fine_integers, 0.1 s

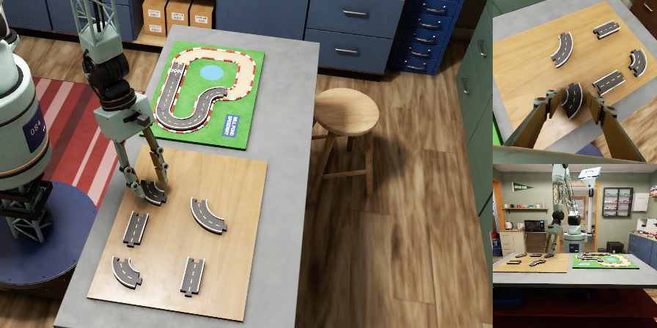R 565 -224 66, 31 -23 -92, -60 -80 0, 66. Camera 903 -1192 1262, -6 67 -74, 99 14 5
56501,-22433,6593,28116,-9317,5696,6643

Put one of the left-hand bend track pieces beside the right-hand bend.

56510,-22411,6342,28115,-9315,5692,6643
